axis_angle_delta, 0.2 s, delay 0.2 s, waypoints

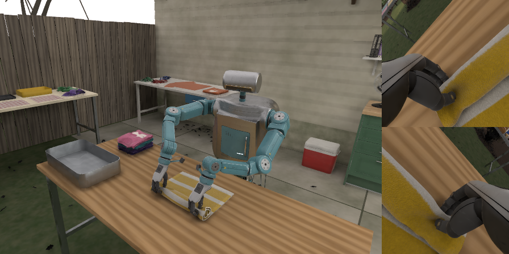R 655 -116 830, -17 -1 -99, 98 4 -17, 13, tips 16 35 122, 21 63 124, 4 64 124. L 656 122 831, -17 1 -99, -98 3 17, 14, tips 16 -35 122, 21 -63 124, 4 -65 124. Base. Camera 1403 690 1576, -72 -60 -34, -64 76 2

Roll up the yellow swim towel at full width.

right position: -0.8 -0.1 0.1; rotation: 0.08 -1.00 0.01 3.6; gripper: 0.0; thumb: 0.0 0.7 -0.1; index: 0.0 -0.7 -0.1; middle: 0.0 -0.5 -0.1
left position: -0.7 0.0 0.0; rotation: -0.05 -1.00 0.00 3.8; gripper: 0.0; thumb: 0.0 -0.6 -0.2; index: -0.1 0.5 -0.1; middle: 0.0 0.4 -0.1
base: 0.0 0.0 0.0
